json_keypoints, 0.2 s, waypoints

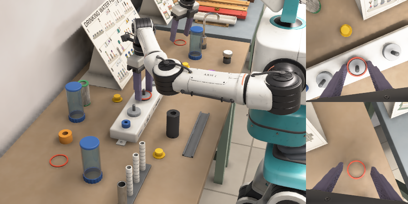R 547 -593 895, 18 -10 -98, -49 -87 0, 79. L 525 -45 920, 0 0 -100, -25 -97 0, 58. Base. Camera 51 1238 1807, 27 -78 -56, -95 -32 0
{"right": {"points": [525.4, -580.4, 1012.1, 571.3, -549.8, 894.6, 522.7, -636.1, 894.9]}, "left": {"points": [525.2, -45.4, 1040.4, 515.3, -83.1, 920.5, 534.6, -7.9, 920.3]}, "base": [0.0, 0.0, 0.000]}

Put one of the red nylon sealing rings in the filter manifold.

{"left": {"points": [525.1, -45.3, 1032.4, 515.9, -80.9, 912.5, 534.0, -10.1, 912.3]}}
